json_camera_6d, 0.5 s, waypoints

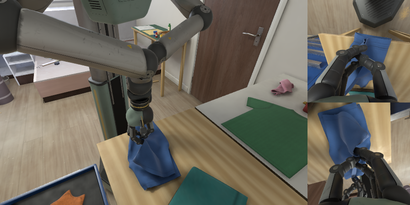R -50 132 621, -4 82 56, -96 12 -24, 0, tips 0 -7 144, 23 -7 142, 0 9 148, -23 -6 143. L -72 69 764, -19 85 49, 87 -9 48, 0, tips 0 -1 142, 23 11 141, 0 -11 149, -23 7 143. Base. Camera 594, 0 -81 -59
{"right": {"position": [-0.050, 0.132, 0.621], "rotation": [0.264, 0.552, -0.791, -0.964, 0.121, -0.237], "gripper": 0.000, "thumb": [0.000, -0.007, 0.144], "index": [0.023, -0.007, 0.142], "middle": [0.000, 0.009, 0.148], "ring": [-0.023, -0.006, 0.143]}, "left": {"position": [-0.072, 0.069, 0.764], "rotation": [-0.457, -0.517, 0.724, 0.870, -0.090, 0.485], "gripper": 0.000, "thumb": [0.000, -0.001, 0.142], "index": [0.023, 0.011, 0.141], "middle": [0.000, -0.011, 0.149], "ring": [-0.023, 0.007, 0.143]}, "base": [0.000, 0.000, 0.000]}

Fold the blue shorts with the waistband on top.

{"right": {"position": [-0.070, 0.156, 0.625], "rotation": [0.264, 0.570, -0.778, -0.964, 0.190, -0.188], "gripper": 0.000, "thumb": [0.000, 0.012, 0.133], "index": [0.023, -0.008, 0.141], "middle": [0.000, -0.008, 0.141], "ring": [-0.023, -0.007, 0.142]}, "left": {"position": [-0.081, 0.082, 0.768], "rotation": [-0.458, -0.519, 0.721, 0.871, -0.099, 0.482], "gripper": 0.000, "thumb": [0.000, -0.017, 0.132], "index": [0.023, 0.011, 0.141], "middle": [0.000, 0.009, 0.140], "ring": [-0.023, 0.012, 0.141]}, "base": [0.000, 0.000, 0.000]}
